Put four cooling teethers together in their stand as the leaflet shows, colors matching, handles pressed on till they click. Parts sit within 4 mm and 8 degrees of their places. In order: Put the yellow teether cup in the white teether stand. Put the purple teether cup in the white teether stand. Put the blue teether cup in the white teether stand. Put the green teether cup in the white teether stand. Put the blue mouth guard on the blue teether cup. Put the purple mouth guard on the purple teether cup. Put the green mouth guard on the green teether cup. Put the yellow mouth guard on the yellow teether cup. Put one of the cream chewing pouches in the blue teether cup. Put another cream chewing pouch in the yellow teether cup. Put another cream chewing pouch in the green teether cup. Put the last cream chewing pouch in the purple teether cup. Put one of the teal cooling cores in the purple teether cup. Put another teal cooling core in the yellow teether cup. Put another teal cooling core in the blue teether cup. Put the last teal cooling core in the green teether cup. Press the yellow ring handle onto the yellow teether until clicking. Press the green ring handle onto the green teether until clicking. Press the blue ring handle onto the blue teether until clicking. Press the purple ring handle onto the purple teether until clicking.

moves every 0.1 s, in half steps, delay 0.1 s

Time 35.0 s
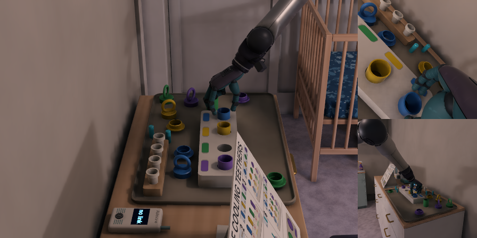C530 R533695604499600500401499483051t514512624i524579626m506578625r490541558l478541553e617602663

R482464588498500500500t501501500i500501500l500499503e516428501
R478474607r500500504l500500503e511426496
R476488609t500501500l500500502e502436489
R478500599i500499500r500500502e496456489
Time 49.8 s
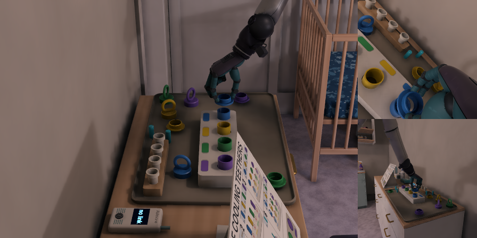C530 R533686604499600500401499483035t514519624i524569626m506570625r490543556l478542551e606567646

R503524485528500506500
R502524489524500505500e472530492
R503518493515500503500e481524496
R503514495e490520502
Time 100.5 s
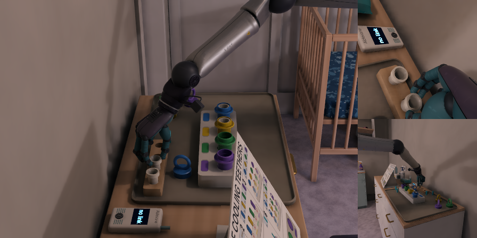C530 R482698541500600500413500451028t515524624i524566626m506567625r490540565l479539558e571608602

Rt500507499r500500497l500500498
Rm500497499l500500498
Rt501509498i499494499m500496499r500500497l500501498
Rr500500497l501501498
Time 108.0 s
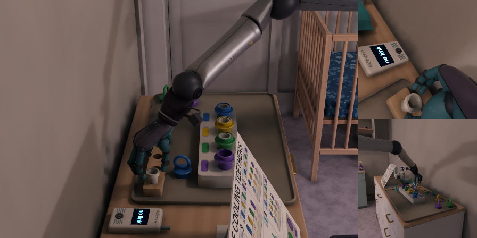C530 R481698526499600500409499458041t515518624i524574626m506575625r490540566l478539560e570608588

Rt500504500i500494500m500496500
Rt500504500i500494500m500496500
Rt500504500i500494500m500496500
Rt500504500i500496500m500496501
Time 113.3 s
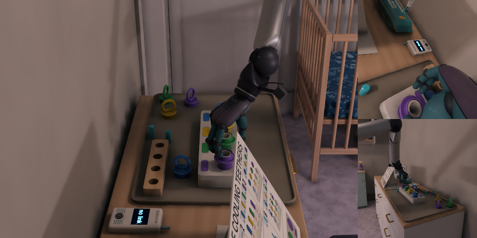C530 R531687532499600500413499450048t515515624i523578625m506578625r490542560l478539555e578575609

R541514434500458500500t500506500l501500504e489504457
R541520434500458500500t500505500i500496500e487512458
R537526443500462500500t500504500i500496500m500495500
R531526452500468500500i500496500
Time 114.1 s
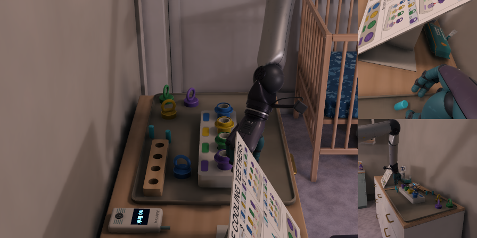C530 R542694514500600501441501419031t515524624i523571626m506569625r490541566l479539559e574576594

R502500502t500499500i500498500m501500500l500500501
Rr500500501l500500501
Rt500498500
R502500502m500501500
R502506502498498502500
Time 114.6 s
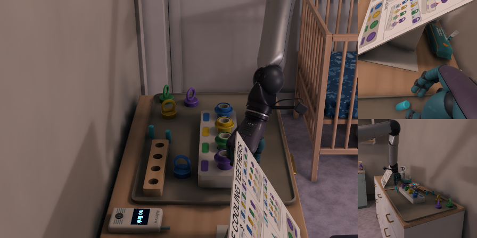C530 R542695514500600501442501419030t515524624i523569626m507569625r490540566l478539560e574577594

R500516502
R500524502
R500528502
R502528502
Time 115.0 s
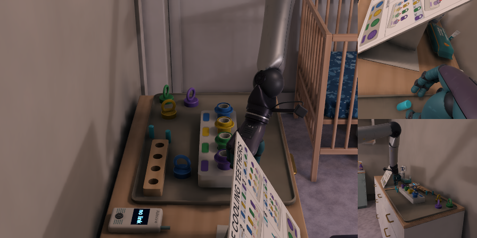C530 R542697514500600500442500418030t515524624i523569626m507570625r490540566l478539560e573580595

R502524502
R502516502
R500508502t500505500i500494500m500496500
R502504502
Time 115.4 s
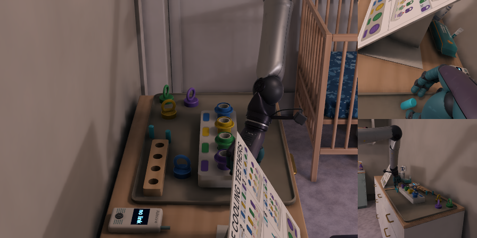C530 R542702514500600500442500418030t515524624i523569626m507570625r490540566l478539560e572585596

R502502502i500494500m500496500
Rt500504500i500494500m500496500
Rt500504500i500494500m500496500
Ri500494499m500496500
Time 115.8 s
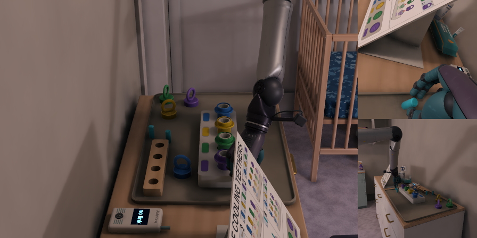C530 R542703514500600500442500418019t515529624i523562626m507565625r490540566l478539560e572586596

Rt500504500i500494499m500495500
Rt500502500i500496500m500495500
Rt500499500i500500501m500495500
Ri500501500m500495500
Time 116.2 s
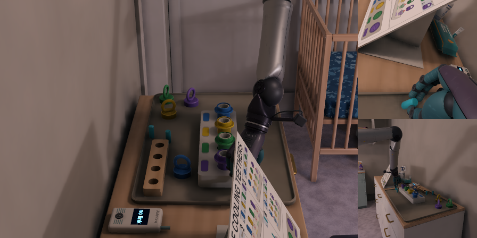C530 R542703514500600500442500418011t515532625i524557626m507559625r490540566l478539560e572587596

Rm500498500
Rt501508498i499495498m500499499r500500499
Rt501511497i499493498r500500497l501500497
R503486503t500509498i499495499
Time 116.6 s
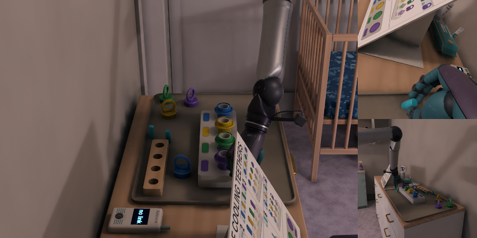C530 R542703514500600500442500418011t515531624i524557626m507556625r490540566l478539560e572586596

R501470506500496500500i499495499m499497499r500500497
R495450515500488500500t501509498i499494498m499496498r500500497l501500497
R487434527500476500500
R477418544500466500500r500500497
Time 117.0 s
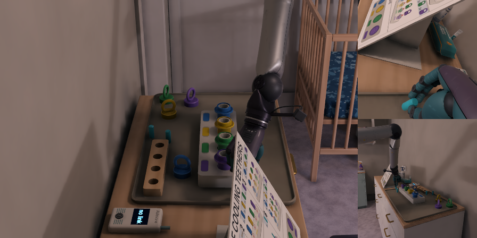C530 R542699514499600500445500417009t514533624i524556626m506557625r490540563l479539556e573581595

R469406556500460500500i498494498r500500497l500500498e550378438
R461402568500458500500t502511497i498493498l500500498e549400451
R457410575500458498500t502512496m500496498r500501497l500501498e539430471
R458436579500460498500t502513496i498491497m500495498e519466494
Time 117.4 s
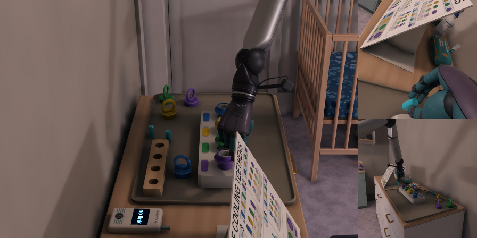C530 R536684523499600500464499407008t514533624i524556626m506556625r490540559l479539554e581561587

R463466573502464498500l500501499e502498508
R474498553502472500500r500501499l500501499e488520511
R486518530500480500500e483530506
R496520511e486524501
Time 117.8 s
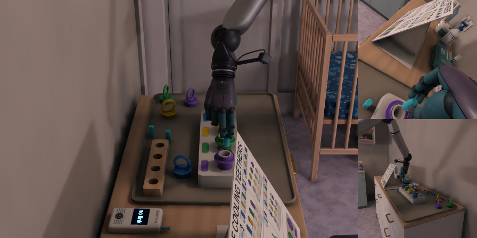C530 R529676535499600500486500401007t514534624i524556626m506556625r490541557l479540552e582558587

R501512506500496500500r499501499l500501499e492514500
hold
hold
R502498502
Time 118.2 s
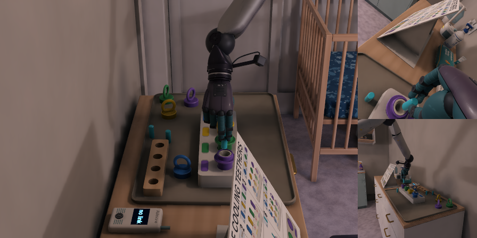C530 R529679536500600500491500400007t514534624i524556626m506556625r490542556l478542551e581560588

hold
R504506499
R506514499
R506524499
R502526502
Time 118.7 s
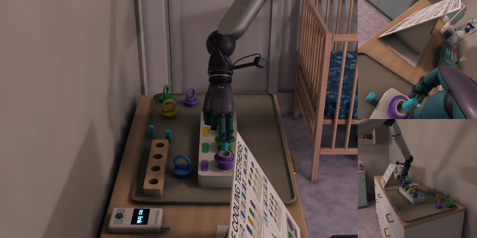C530 R529680536500600500490500400007t514534624i524556626m506556625r490542556l478542551e580561588

R502530502
R502530502
R502528502
R502526502
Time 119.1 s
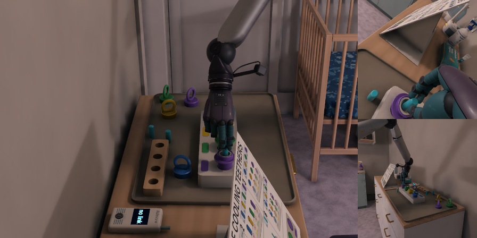C530 R529686536500600500490500400007t514534624i524556626m506556625r490542556l478542551e578565588

R500518502t503512497i498490496m500496499r500501499
R502512502
R502506502
hold
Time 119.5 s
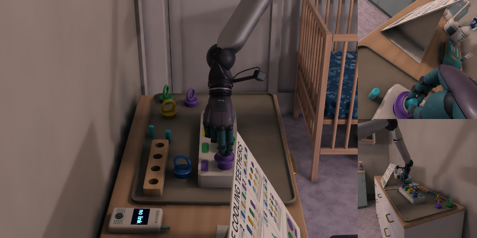C530 R529689536500600500490500400007t515533624i524555626m506556625r490543556l478542551e577568588

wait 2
Rt501507498i499495498m500498499
R502496502t500500499i500499500m500499500
Rt500498500i500502500m500502500
R502494502500498500500t500496500i500504500m500505500
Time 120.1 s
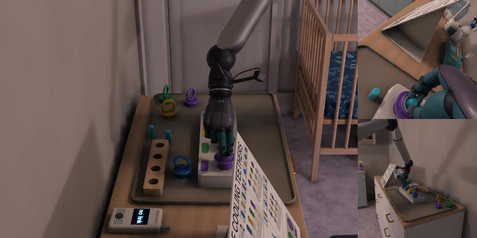C530 R529690536500600500490500400008t514532624i525555626m506556625r490543556l478542551e577569589

R502490502500494500500t500491500i500514499m500512500r500499502l500499501
R507484503500490500500t501490500i499514499m500513500r500498506l501497503
R515476501500482500500t501495500i499510500m500508500r500499504l500499504
R529474500500476500500t501500500i499503500r500497504l500499503
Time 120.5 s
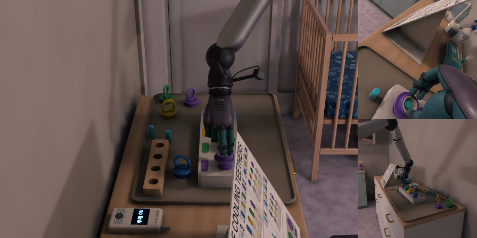C530 R529688536500600500493500400027t514524624i525567625m506567625r490542558l478541552e577568588

R545484499500468500500t500502500r500499505l501500506
R557498498500462500500
R559514498500460500500
R557528498500458498500r500500502
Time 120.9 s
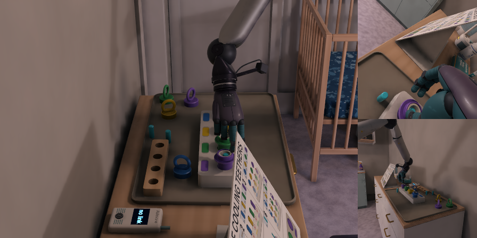C530 R536685535499600500511500401030t515524624i524570625m506570625r490540564l479539558e578565588

R547536498500462498500r500500501e486528483
R535536499500466500500
R520532500500474500500
R512524499500482500500
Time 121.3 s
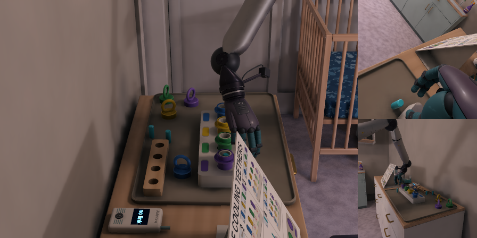C530 R544691535500600500534500406030t515524624i524570625m506570625r490540566l479540559e577569586

R504514501
hold
hold
hold
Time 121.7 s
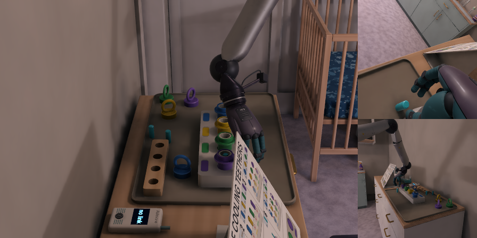C530 R545694534500600500542500409030t515524624i524570625m506570625r490540566l479540559e575572585

R502508502
R505518503
R505526503
R503530503
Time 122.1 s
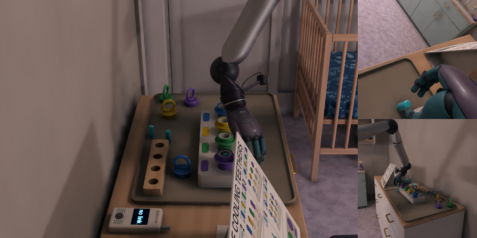C530 R545697535500600500542500409030t515524624i524570625m506570625r490540566l479540559e575573585

R502528502
R502524502
R502514502
R502510502t500505500i500496500m500495500
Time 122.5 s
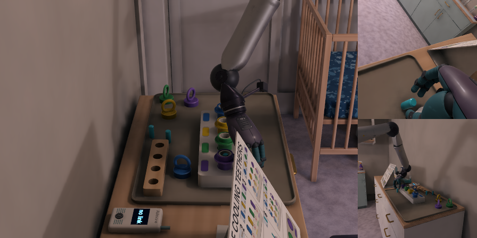C530 R545702535500600500542500409030t515524624i524570625m506570625r490540566l479540559e573577585

hold
R500502502t500505500i500496500m500495500
R500500502t500505500i500496500m500495500
Ri500496500m500495500
